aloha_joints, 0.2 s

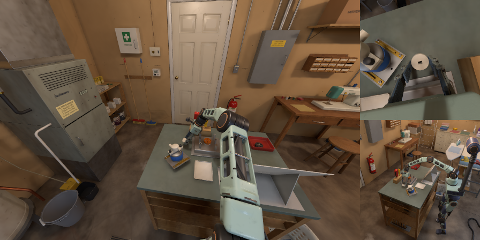R joints 22 69 25 56 3 57 -90, 706 -10 63, 11 42 -90, 97 -25 0, 53. Torso joints 445. Base. Camera 8 125 740, 82 -10 -56, -12 -99 0
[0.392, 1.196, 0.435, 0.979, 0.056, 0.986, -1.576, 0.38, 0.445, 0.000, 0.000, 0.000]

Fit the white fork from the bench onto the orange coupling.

[0.393, 1.182, 0.436, 0.976, 0.057, 1.005, -1.569, 0.31, 0.445, 0.000, 0.000, 0.000]
